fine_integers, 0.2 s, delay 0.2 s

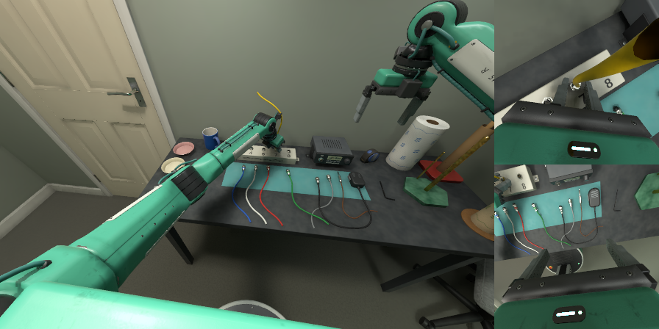R 621 -308 349, 0 0 -100, 0 -100 0, 110. L 820 -51 60, 39 -32 -86, -64 -77 0, 30. Camera 138 8 597, 71 9 -70, 12 -99 0
62127,-30799,34931,-31407,7,33,11000,82027,-5067,6018,26987,-9798,7280,2989

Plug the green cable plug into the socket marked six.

62142,-30782,34927,-31416,5,17,11000,82038,-4858,5952,26993,-9794,7277,2989
